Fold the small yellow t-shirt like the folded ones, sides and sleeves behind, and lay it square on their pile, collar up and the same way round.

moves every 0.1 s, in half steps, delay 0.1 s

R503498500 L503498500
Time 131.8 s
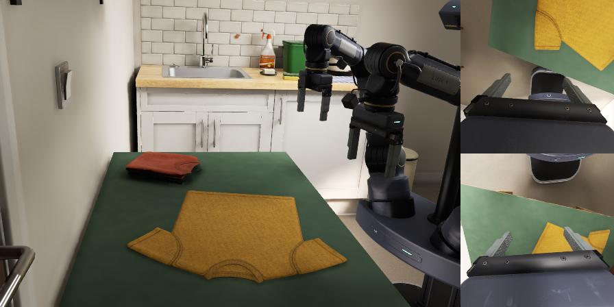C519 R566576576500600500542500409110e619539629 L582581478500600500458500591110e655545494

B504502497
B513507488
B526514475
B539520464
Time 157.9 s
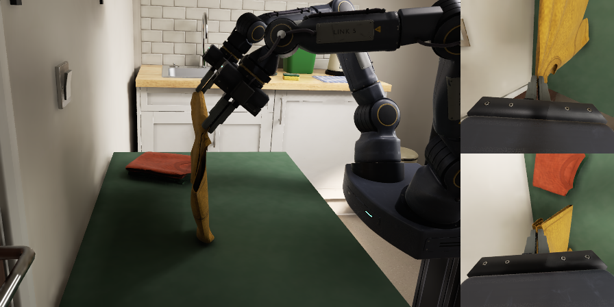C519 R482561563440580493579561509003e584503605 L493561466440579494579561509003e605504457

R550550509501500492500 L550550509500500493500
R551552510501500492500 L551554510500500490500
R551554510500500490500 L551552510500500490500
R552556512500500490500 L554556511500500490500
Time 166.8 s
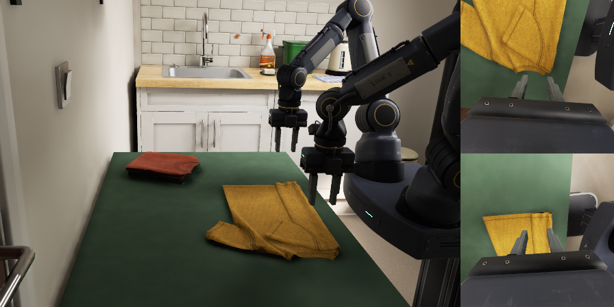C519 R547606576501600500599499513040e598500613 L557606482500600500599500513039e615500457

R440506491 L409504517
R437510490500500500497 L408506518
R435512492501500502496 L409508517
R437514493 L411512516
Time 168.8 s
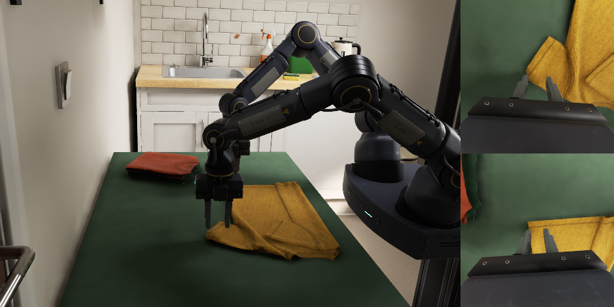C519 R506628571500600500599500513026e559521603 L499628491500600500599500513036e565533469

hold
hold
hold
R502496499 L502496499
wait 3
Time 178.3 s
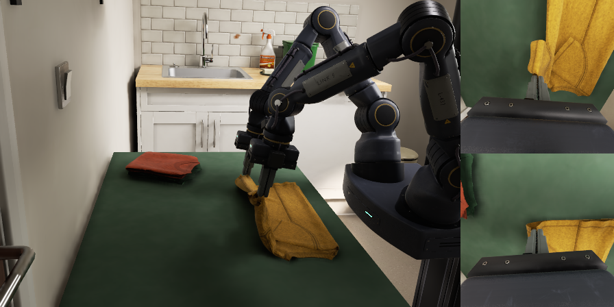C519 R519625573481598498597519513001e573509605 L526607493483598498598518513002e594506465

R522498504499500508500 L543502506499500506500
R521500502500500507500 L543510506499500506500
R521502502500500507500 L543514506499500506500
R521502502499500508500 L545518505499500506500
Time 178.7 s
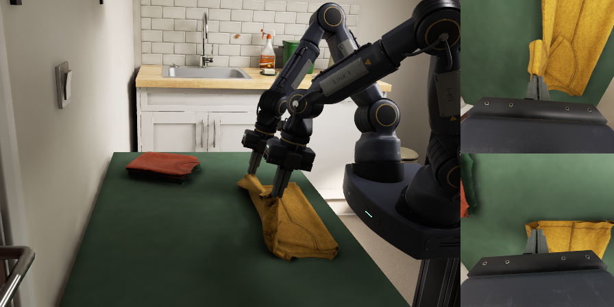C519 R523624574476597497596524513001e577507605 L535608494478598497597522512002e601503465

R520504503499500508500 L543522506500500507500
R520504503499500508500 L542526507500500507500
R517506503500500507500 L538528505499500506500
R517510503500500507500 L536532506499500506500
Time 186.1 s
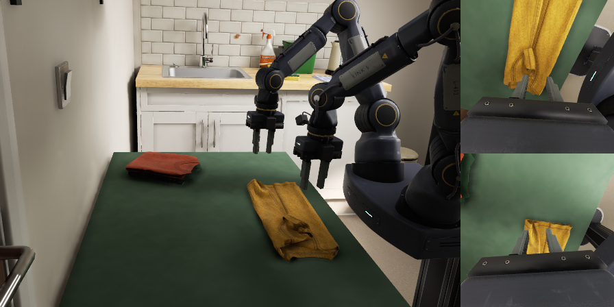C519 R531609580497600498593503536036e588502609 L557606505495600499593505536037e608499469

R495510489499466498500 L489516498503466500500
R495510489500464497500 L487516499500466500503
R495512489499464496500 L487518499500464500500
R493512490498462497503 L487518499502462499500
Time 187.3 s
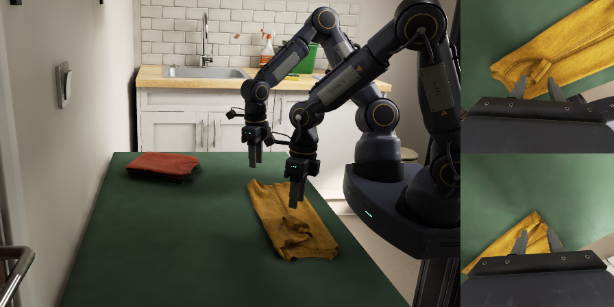C519 R526617574508600497541499591039e574510609 L548618505498600499541502591043e596503478

R495510489498466497500 L487516499500466500500
R493510490499466498500 L489516498500466500505
R495510493499468498500 L490514500502470499500
R496508491499470498500 L490514500503472500500
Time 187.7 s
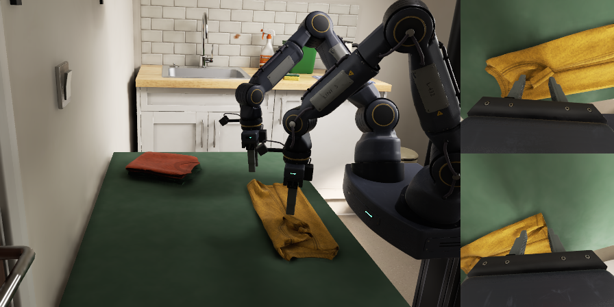C519 R525620572511599499516499599042e569514609 L545622505499600499517502599048e592504481

R494508492500474497500 L490514500500472500500
R495508493500474497500 L492512499500474500500
R498508494499478498500 L493510500502478499500
R498506494499480498500 L494508499501480502500
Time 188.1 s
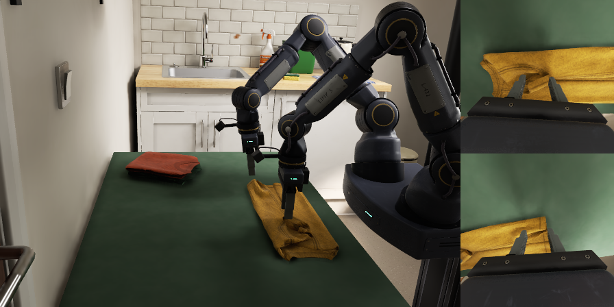C519 R523622570513599501496499600042e565517608 L543625505500600499497501600048e589506484

L497504500500488500500
hold
R502498499500500500500
hold
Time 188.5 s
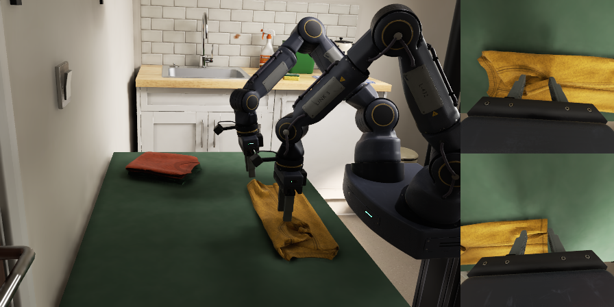C519 R523623570514599502487500599042e564518608 L542626505500600500487500599048e588507485

R502500499 L502500499
R500508500 L497510495
R499520498 L490518492501500502497
R499524496 L490522492
R501524494500500500497 L493520493
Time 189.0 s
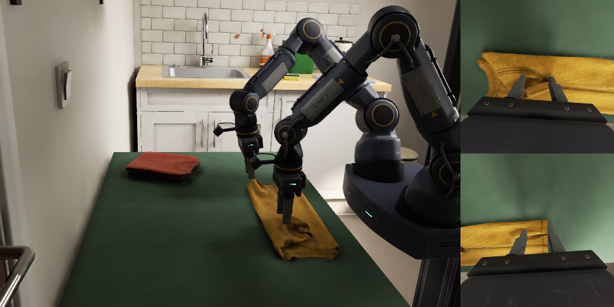C519 R522625569514599502487500599042e563519608 L541628504500600500487500599048e586508485

R502520496e489508491 L498518494
R500518497e490506490 L499514496
R502516496 L502512496500500500497
R502516496 L503508498
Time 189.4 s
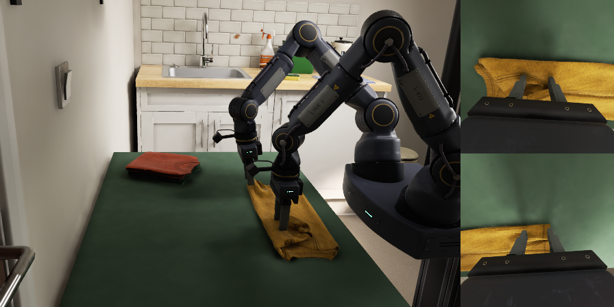C519 R522630569514599502487500599039e560521606 L539632503500600500487500599045e583510485

R503512498 L509506499
R506510498 L516506501
R510510500 L520504503
R513510501 L522502504
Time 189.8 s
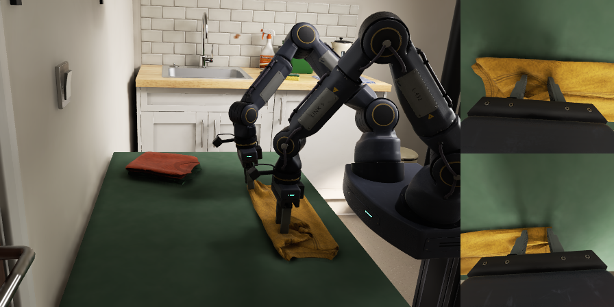C519 R523633568514599502487500599039e559522605 L541634503500600500487500599042e582511485

R516506501 L524500503500500500503
R518502502 L526500502500500500503
R521500502 L526500502500500500503
R524500503 L528500502
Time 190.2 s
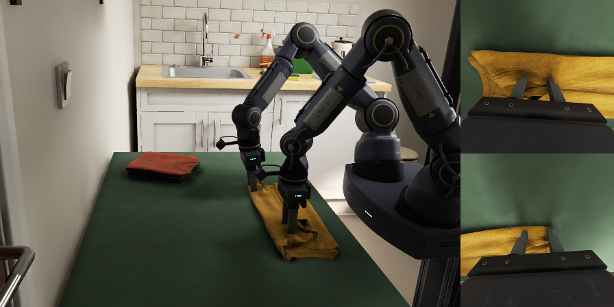C519 R525634569514599502487500599039e559522606 L545634504500600500487500599045e584509486

R524500503 L529498504500500500497
R528500505 L531498503
R528500505 L531498503
R527500503 L529500504500500500496
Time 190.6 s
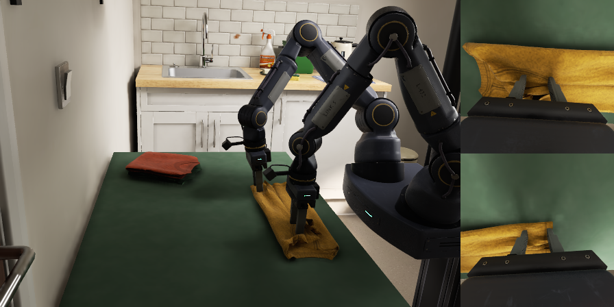C519 R530635569514599502487500599039e561520606 L551634504500600500487500599045e586508487

R524500503 L529500504500500500509
R521500502 L529498504
R516500501 L531498505
R513498501 L529500507
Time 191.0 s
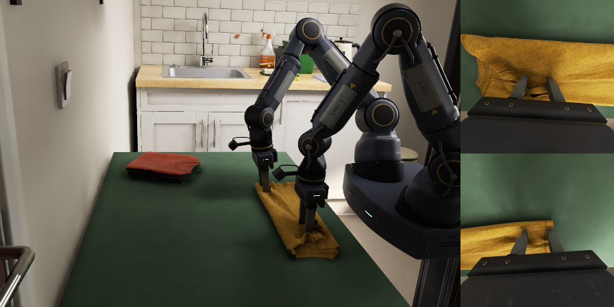C519 R535635570514599502487500599039e563519607 L557634505500600500487500599041e589506488

R507494500 L525500507
R503488500 L522496507
R500478500 L520490508
R499470498 L519482509
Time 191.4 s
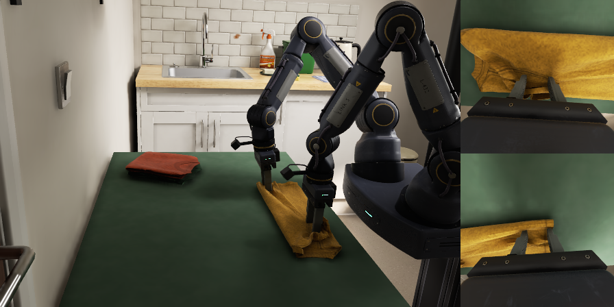C519 R536634570514599502487500599039e564518607 L562634507500600500487500599044e591505490

R496464498 L517474510
R496464498 L516470508
R497476500 L511480505
hold
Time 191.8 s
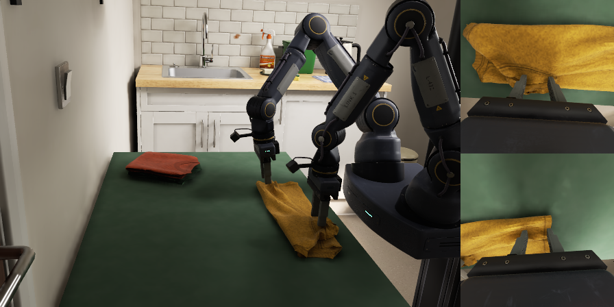C519 R535627570514599502487500599039e568515608 L565629509500600500487500599044e597502489

hold
R502500499
hold
hold
hold
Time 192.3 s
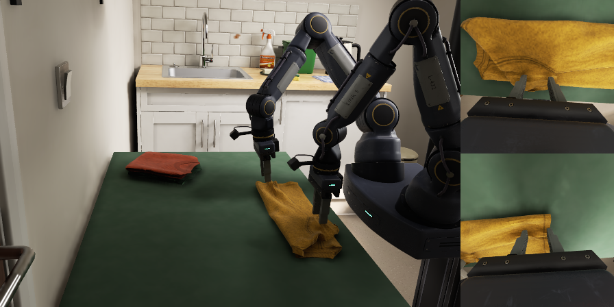C519 R535626570514599502487500599039e568514608 L566629509500600500487500599044e597501489

hold
R508498490500500503511 L489492495500500500510
R515498482500500503523 L479488491500500500520
R517500479 L475488488
R515500480500500500534 L476490490500500500523
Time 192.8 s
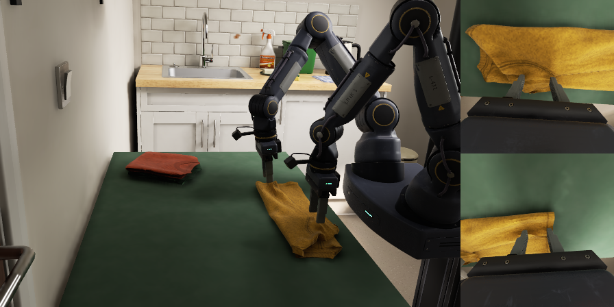C519 R537626568513599501487500599039e568514608 L563627508500600500487500599059e597501487

R513500481 L480494492
R513500484500500500530 L480496492500500500510
R512502489 L483498493
R509502491500502500507 L485498496501500502505
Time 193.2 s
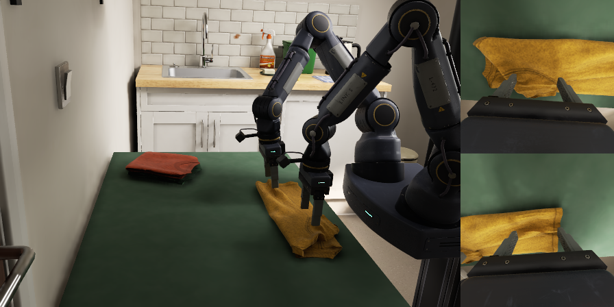C519 R539627564513599502487500599085e568514606 L558626506500600500487500599085e596502486

R508502494 L488500496
R508506497 L490504497
R507514500 L493514497
R506520501 L494522499
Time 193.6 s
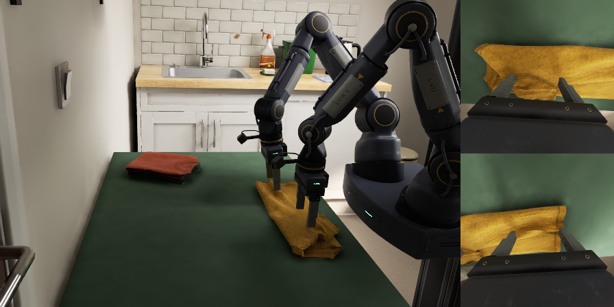C519 R541628563513599501488500599091e568514605 L555627505500600501487499599090e594503485

R503522500 L494526499
R503522500 L496524498
R500522500 L499522498
R499518498 L499518498
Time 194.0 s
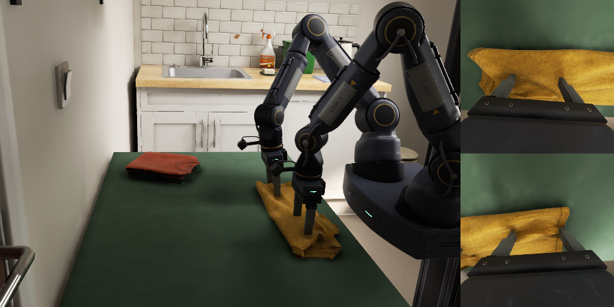C519 R541633564514599502488500599091e565516604 L554632505500600500487500599090e590506487

R497510500 L497512500
R497504500 L494504499
R497500500 L493500500
R494500499 L492500499
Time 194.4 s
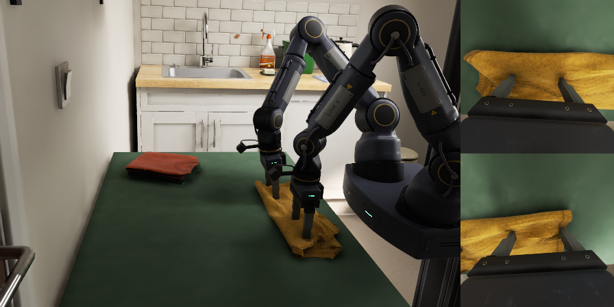C519 R540635563514599502488500599090e563517603 L553634505500600500487499599090e587507488

R493500497 L490500497
R492500499 L488498496
R490498497 L486498498
R489498498 L483498497
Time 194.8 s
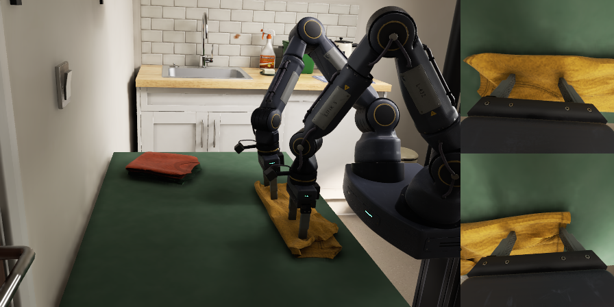C519 R538635563514599502488500599091e562518603 L550634505500600500487500599090e586508487

R488500496 L483500497
R486500498 L480500497
R486500498 L479500498
R486498498 L478498496
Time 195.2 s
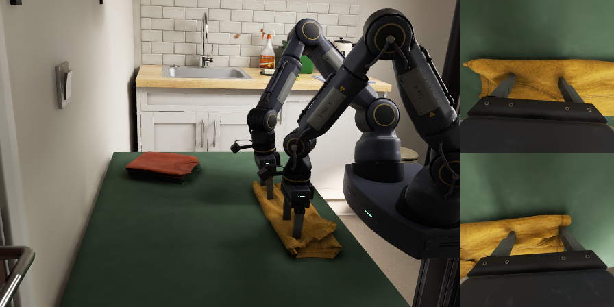C519 R535635563514599502488500599091e561519603 L546635504500600500487500599090e584509487

R483498497 L476498497
R483500497 L478498496
R489500498 L485500496
hold
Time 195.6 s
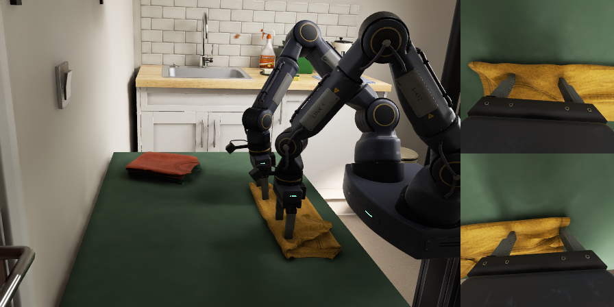C519 R532635562514599501488500599091e560521603 L541634503500600500487500599090e582511486

hold
hold
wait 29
R499498498 L497498500
R496498498 L492498499
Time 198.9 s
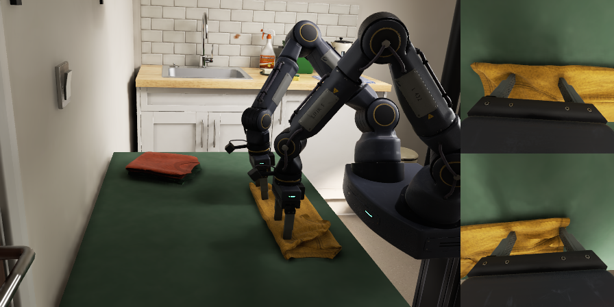C519 R532635562514599501488500599091e560521603 L541635503500600500487500599090e582511486

R494498499 L487500499
R494500499 L486500498
R493500497 L483498497
R493498497 L483498497
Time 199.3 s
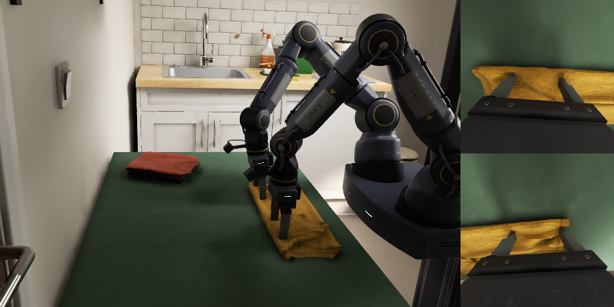C519 R530635562514599502488500599091e559521602 L537634503500600500487500599090e581512486

R492498499500498500500 L482500495
R492498499 L485500496499500498500
R492500499 L483498497
R494498499 L484498499
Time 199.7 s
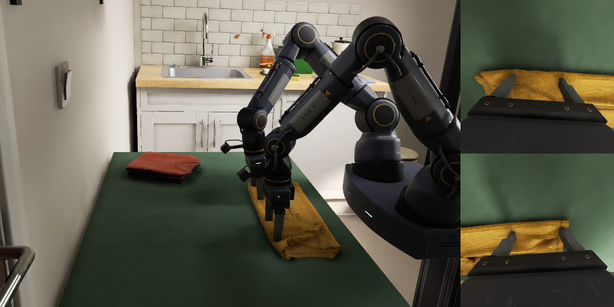C519 R528635562514599502487500599091e558522602 L534635502500600500487500599090e579514485

R496498501 L486498498
R497498500 L492500499
R497500500 L494500499
hold
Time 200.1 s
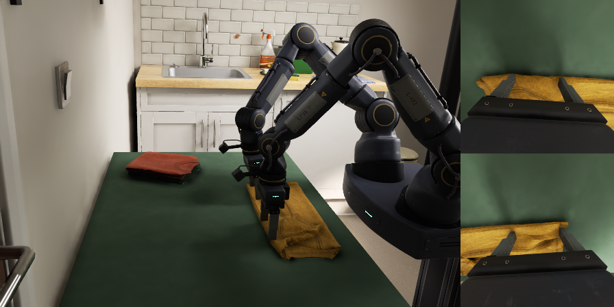C519 R527635562514599502487500599091e558523602 L531635502501600500488500599090e578515485

L502498499
hold
R503498500 L502496499
R502492499 L502488499
R502484499 L503480500
R502480499 L503474500
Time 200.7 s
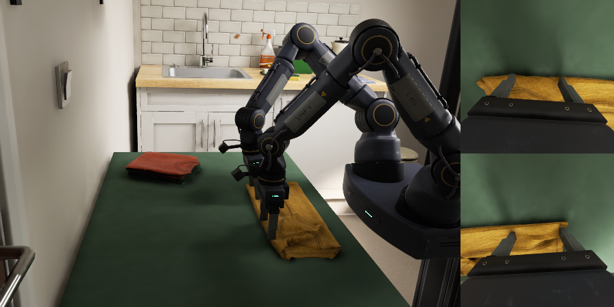C519 R527634561514599502487500599091e558522602 L531633502500600500487500599090e579514485

R503480500 L503474500500500503500
R503480500 L501474502
R503480500500500500497 L504476502500500503493
R502484499 L511476509500500503500
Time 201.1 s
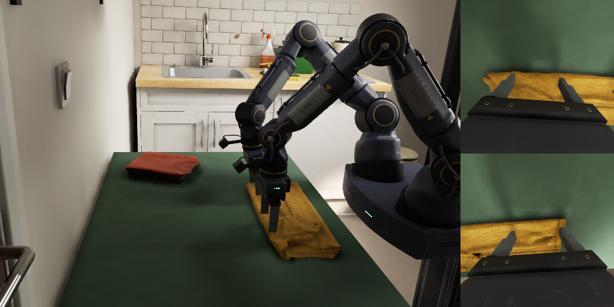C519 R527631562514599502487500599091e560520603 L531629502499600500487500599090e581512484

R502486499 L523476516501500504487
R501488502501500502490 L538476530499500506500
R502490506501500502483 L548476540499500506487
R501492509 L558478552499500506500
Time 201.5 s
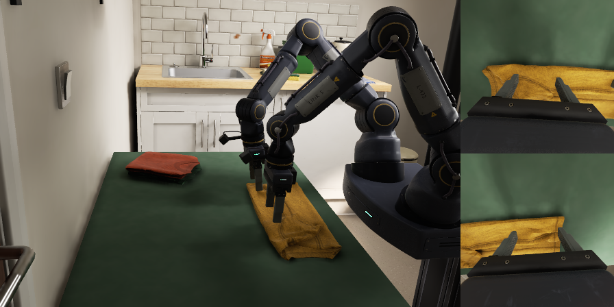C519 R527628562513599502487500599080e561519603 L535624505496600500487500599077e587507486

R499494513500500500492 L564480556499500506493
R499494513 L566482563499500506500
R499494513500500500493 L562488564499500506495
R499494513 L553492565500500507500
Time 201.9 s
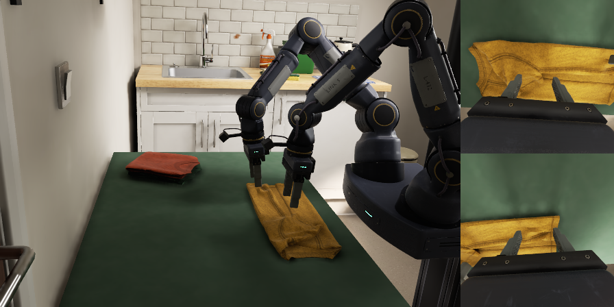C519 R527627564513599502487500599066e562518605 L548620517492600499487500599063e596502492

R499496513500500500494 L543496568499500506496
R500498510 L534502579501500504500
R500498507 L527504594501500504496
R502498506 L519506604501500504500
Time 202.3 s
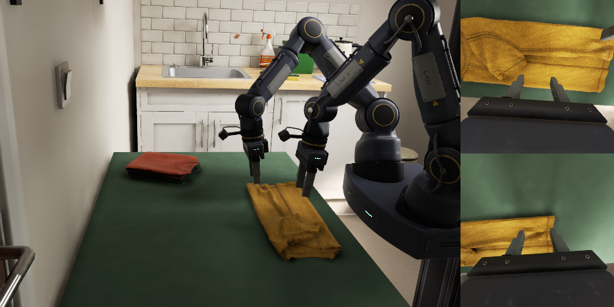C519 R526626567513599502487500599053e563518606 L557619532488599498487500599054e603500502

R502498506500500500496 L513508606500500503497
R501500504 L508510602500500503500
R501500502 L505512594501500504497
R503500500 L501512582501500504500
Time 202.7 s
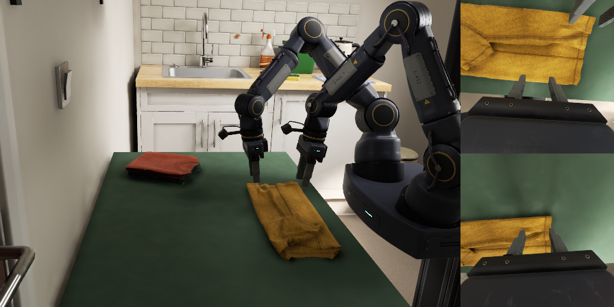C519 R526626568513599502487500599049e563518607 L560621553485599497487501599047e604504517

R501500502 L500512566501500504500
R501502502 L501512550
R501502502500500500496 L502512538
R503502500 L501512526
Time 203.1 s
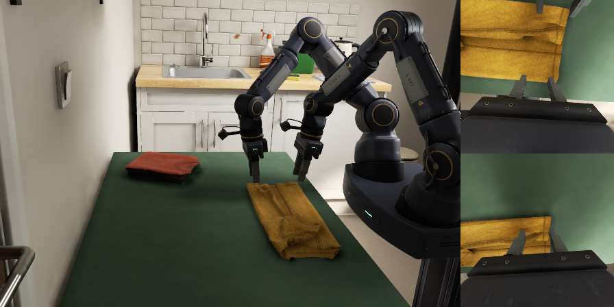C519 R526627569513599502487500599049e563518607 L560624568483598497487500599044e605510528

L499514520
R502502499 L499514516
R502502499 L500512510
L501506504
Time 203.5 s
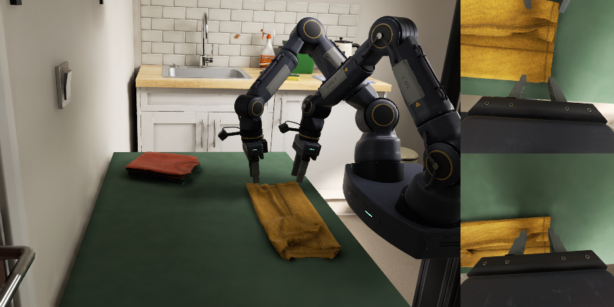C519 R526627569514599502487500599045e563518607 L559627573483598497487500599044e604513532

L501502502
hold
hold
hold
R503502498501500502500 L502502496
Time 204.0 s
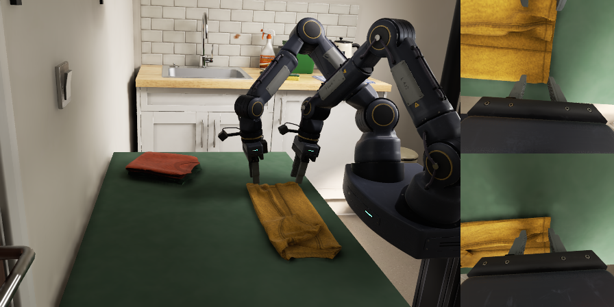C519 R526628569514599502487500599045e563519607 L559628574483598498487500599044e603514533

R503508498 L502508496
R503510498500500503500 L500510497500500497500
R502512499 L500510497
R502510499 L500510497500500497500
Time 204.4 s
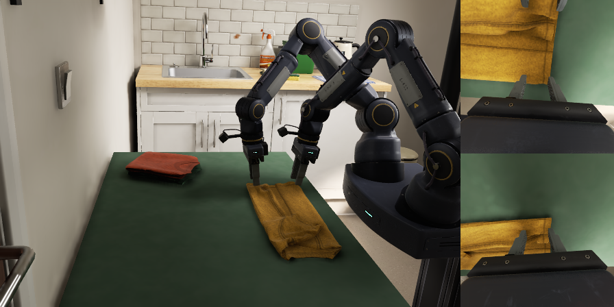C519 R526629569512599502487500599045e563519607 L559630574484599498487500599044e602514533

R503510498501500502500 L502510496500500497500
R503510498501500504500 L500510497502500496500
R502510496 L500510497
R500510497500502503500 L502510499500500497500
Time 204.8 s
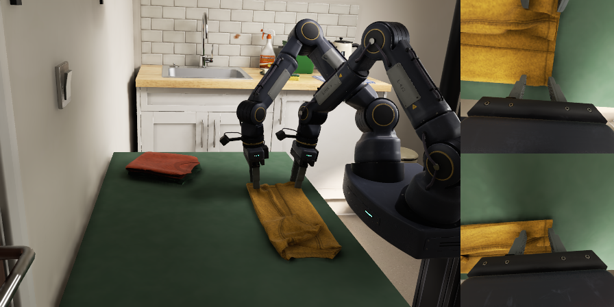C519 R526632569510599502487500599045e562520606 L559632573486599498487500599044e600515533

R502510499 L502510499499502496500
R503510498500500503497 L500510497
R503510498 L499510496500500497500
R503508498 L502506496
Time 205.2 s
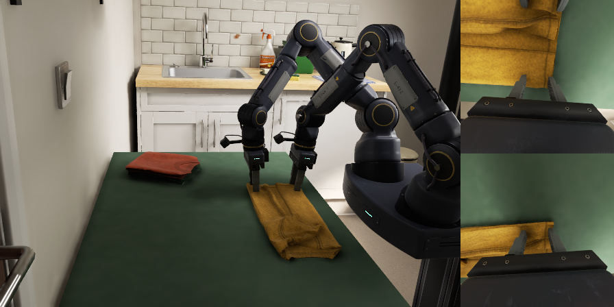C519 R526634568509600501487500599043e561520606 L559635573488599498488500599044e598517533

R502504499501500502500
hold
hold
R502498499
R502498499500500500503
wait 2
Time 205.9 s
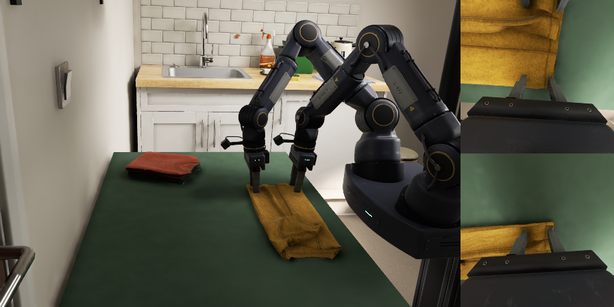C519 R527635568508600502487499599042e561521606 L559635573489599499488500599044e597518533

hold
L502500499
R502502499500500500497 L502502499
R502504499 L500504500
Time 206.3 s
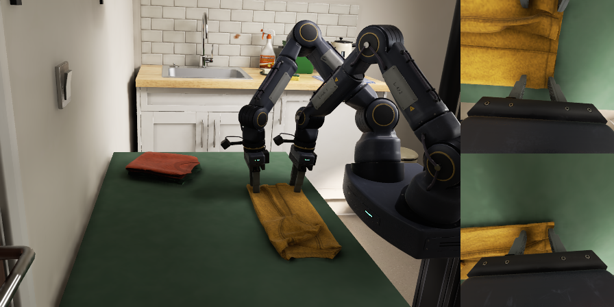C519 R527635568508600502487499599044e561521606 L559635573489599499488500599044e597518533

R502506499 L500506500
L500506497
R502504499 L500506497
hold
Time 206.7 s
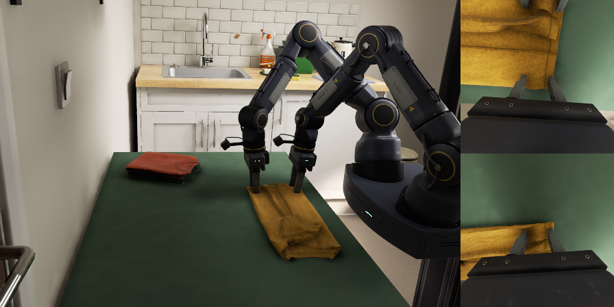C519 R527636568508600502487499599042e560521605 L559636573489599499488500599044e597518534

hold
R502504499500500500503
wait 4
R503504500500500500495 L502504499500500500495
hold
hold
